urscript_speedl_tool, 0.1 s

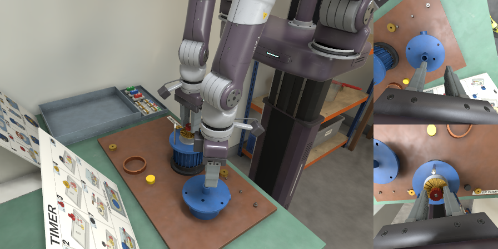R 25 464 670, 0 100 0, -66 0 75, 34. L 73 461 459, 0 100 0, -8 0 -100, 40. Base. Camera 639, 2 57 82, 100 -3 0

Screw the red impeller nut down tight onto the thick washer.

speedl(in_tool([-0.002, -0.001, -0.004, 0.00, -0.01, 2.06]), a=5) # right
rq_move(255) # right
speedl(in_tool([0.000, 0.000, 0.000, 0.00, 0.00, 0.00]), a=5) # left
rq_move(147) # left
set_base([0.000, 0.000, 0.00])
